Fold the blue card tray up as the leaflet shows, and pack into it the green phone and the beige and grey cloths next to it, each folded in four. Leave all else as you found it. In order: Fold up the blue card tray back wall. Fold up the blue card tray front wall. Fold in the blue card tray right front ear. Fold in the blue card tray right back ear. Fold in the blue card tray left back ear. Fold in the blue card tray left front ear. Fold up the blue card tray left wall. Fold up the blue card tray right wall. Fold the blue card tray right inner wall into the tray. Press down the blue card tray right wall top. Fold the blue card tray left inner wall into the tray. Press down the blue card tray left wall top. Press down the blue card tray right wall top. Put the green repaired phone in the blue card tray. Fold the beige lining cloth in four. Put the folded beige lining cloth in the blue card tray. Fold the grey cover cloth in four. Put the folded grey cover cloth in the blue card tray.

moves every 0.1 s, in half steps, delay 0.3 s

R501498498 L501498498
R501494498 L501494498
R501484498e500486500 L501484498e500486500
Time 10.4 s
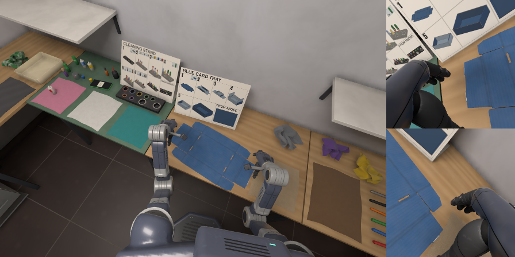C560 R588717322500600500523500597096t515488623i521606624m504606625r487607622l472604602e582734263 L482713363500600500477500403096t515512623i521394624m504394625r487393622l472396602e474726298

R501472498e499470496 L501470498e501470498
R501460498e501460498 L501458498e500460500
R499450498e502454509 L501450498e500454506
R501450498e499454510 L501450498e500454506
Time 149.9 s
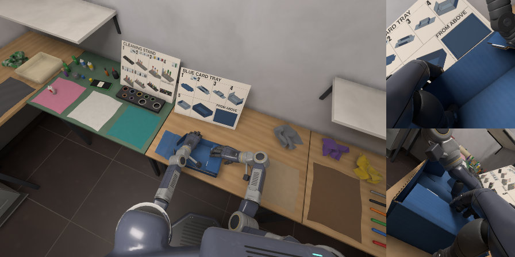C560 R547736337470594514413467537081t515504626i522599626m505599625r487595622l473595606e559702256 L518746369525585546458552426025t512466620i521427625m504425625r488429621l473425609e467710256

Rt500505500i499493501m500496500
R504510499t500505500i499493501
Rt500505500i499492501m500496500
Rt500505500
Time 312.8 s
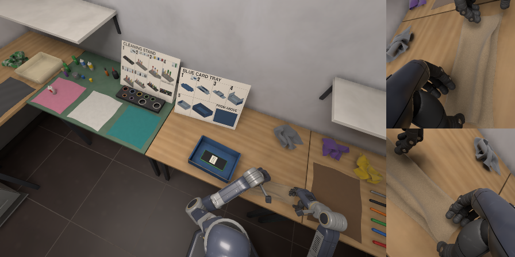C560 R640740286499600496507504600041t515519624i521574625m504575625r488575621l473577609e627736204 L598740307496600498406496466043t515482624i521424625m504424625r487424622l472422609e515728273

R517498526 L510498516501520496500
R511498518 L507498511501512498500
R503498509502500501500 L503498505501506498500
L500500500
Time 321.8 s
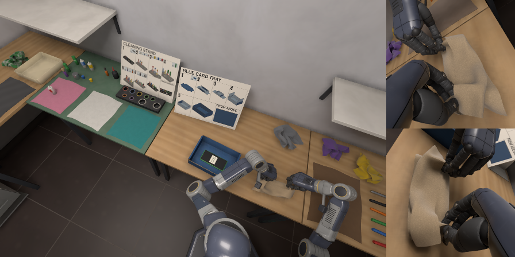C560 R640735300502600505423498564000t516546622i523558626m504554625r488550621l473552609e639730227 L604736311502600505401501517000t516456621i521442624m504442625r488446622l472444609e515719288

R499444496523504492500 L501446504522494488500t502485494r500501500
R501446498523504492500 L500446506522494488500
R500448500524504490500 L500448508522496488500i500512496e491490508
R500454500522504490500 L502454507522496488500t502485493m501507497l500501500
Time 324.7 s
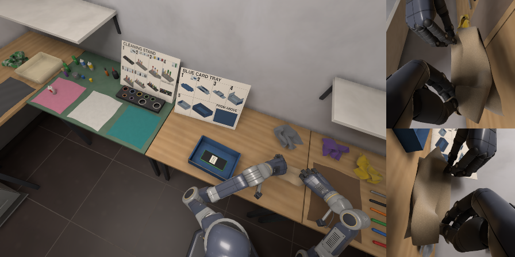C560 R643706306528570565424475560000t516546622i523558626m504554625r488550621l473552609e633734215 L608706322529571565404524517000t515456622i520442625m505441625r488448622l472445609e511723280

R509500517534500485500 L509500519534500485500
R507500517534500485500 L507500519532500485500
R506500516531502486500 L507500517529500486500
R506500514526502489500 L506502514526500489500
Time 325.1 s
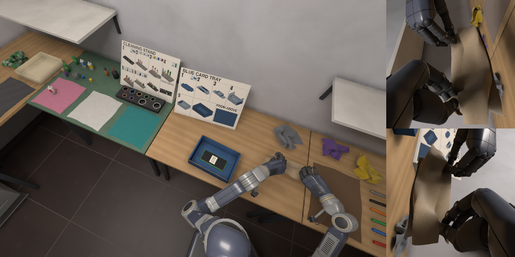C560 R645706312535545582420469551000t516546622i523558626m504554625r488550621l473552609e626736202 L611705327536545582408530525000t515456622i520442625m505441625r488448622l472445609e510730264

R505502510519500491500 L505502510521500492500
R505502506514500494500 L502500507514500494500
R504498501507500496500
hold
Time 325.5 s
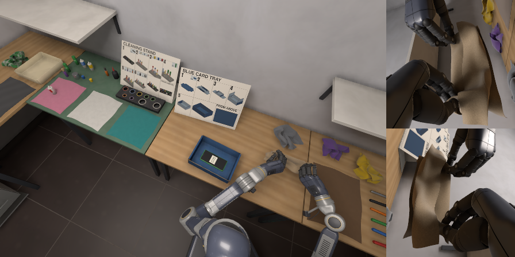C560 R647705316539523589418466545000t516546622i523558626m504554625r488550621l473552609e624736197 L612705332539523589411532531000t515456622i520442625m505441625r488448622l472445609e507731260

hold
hold
hold
hold
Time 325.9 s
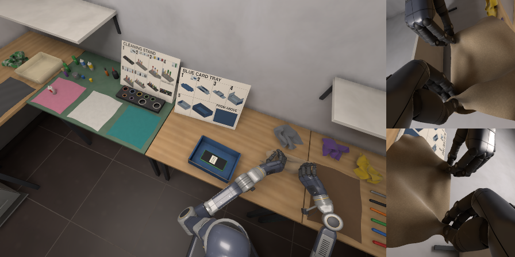C560 R648705316539518590417466543000t516546622i523558626m504554625r488550621l473552609e624736197 L613705332540518590411533533000t515456622i520442625m505441625r488448622l472445609e506730260

hold
hold
hold
hold
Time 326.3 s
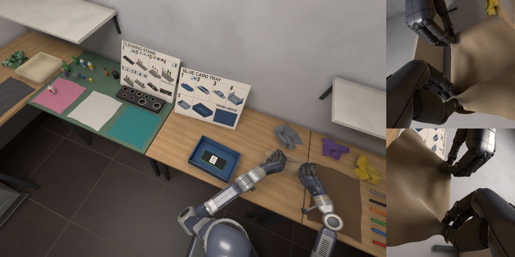C560 R648705316539518590417466543000t516546622i523558626m504554625r488550621l473552609e624736197 L613705332540518590411533533000t515456622i520442625m505441625r488448622l472445609e506730261

hold
hold
hold
hold
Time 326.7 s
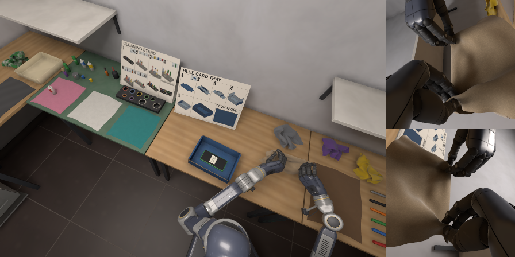C560 R648705316539518590417466543000t516546622i523558626m504554625r488550621l473552609e624736197 L613705332540518590411533533000t515456622i520442625m505441625r488448622l472445609e506730261

hold
hold
hold
R498498493498500501500 L498498493498500501500
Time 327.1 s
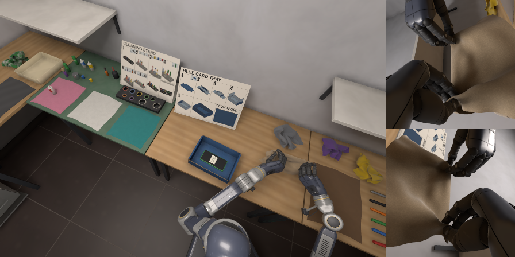C560 R648705316539518590417466543000t516546622i523558626m504554625r488550621l473552609e624736197 L613705332540518590411533533000t515456622i520442625m505441625r488448622l472445609e506730261

R494498486493500502500 L496496484493500504500
R492496477486500504500 L493496475485500508500
R490496472481498507500 L490498466479502513500
R489498467477498508500 L487500461474502515500
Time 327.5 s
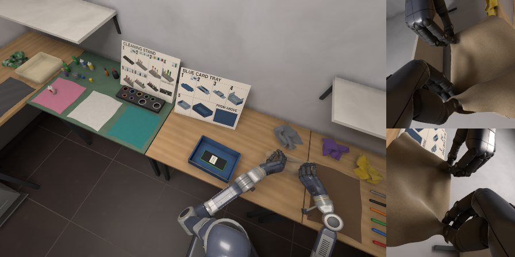C560 R647705316539519590417466544000t516546622i523558626m504554625r488550621l473552609e624736197 L613705332540519590411533533000t515456622i520442625m505441625r488448622l472445609e506730260

R490500466475498507500 L484500457472500517500
R488500465475500507500 L484502457472500517500
R486500464474500509500 L484504457470502516500
R485502466472498508500 L482506457470502516500
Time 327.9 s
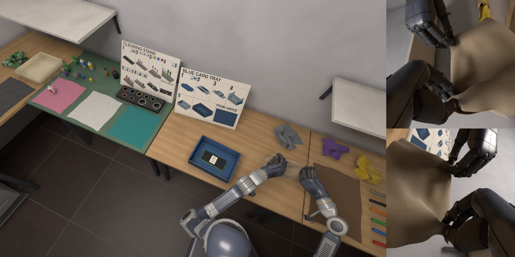C560 R645705309537535586418469548000t516546622i523558626m504554625r488550621l473552609e624736197 L610705324538539584408529528000t515456622i520442625m505442625r488448622l472445609e510732259

R489504467472498508500 L482510457470500516500
R488506465474500509500 L480518454471500514500
R484508462476500511500 L478524454471500514500
R481512459476500511500 L481528465469500514500
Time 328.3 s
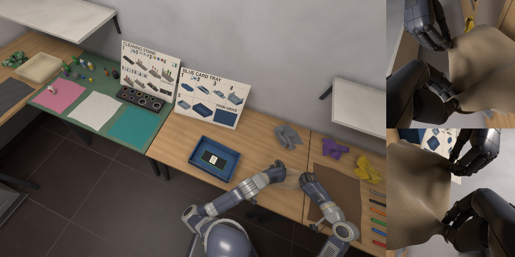C560 R642707302533554577419474553000t516546622i523558626m504554625r488550621l473552609e626736201 L606708314533561572405523523000t515456622i520442625m505442625r488448622l472445609e511730265

R483518459474500511500 L491534483471500514500
R486524469474500511500 L503542505473498513500
R491530481474500511500 L511546524476498511500
R500538500474500511500 L515546534478500510500
